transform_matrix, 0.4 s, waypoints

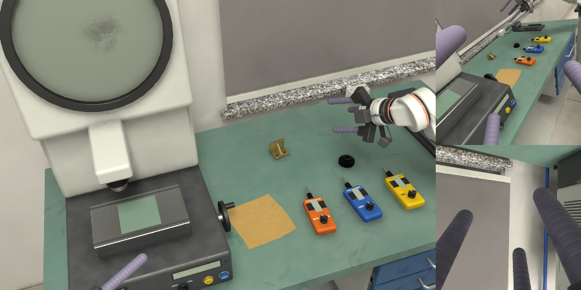R 507 -640 283, 80 -32 -51, -11 76 -64, 75. L 608 76 379, -15 -98 -12, -99 16 -6, 116. Camera 285 349 1048, 40 -63 -66, -87 -48 -7
right matrix: -0.593 -0.113 0.797 0.507 -0.570 0.758 -0.316 -0.640 -0.569 -0.642 -0.514 0.283; gripper: 0.075
left matrix: -0.078 -0.986 -0.150 0.608 -0.108 0.158 -0.982 0.076 0.991 -0.060 -0.119 0.379; gripper: 0.116

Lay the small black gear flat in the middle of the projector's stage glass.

right matrix: -0.738 -0.274 0.616 0.485 -0.646 0.548 -0.531 -0.698 -0.193 -0.790 -0.582 0.151; gripper: 0.076
left matrix: -0.079 -0.986 -0.149 0.608 -0.107 0.157 -0.982 0.076 0.991 -0.062 -0.118 0.379
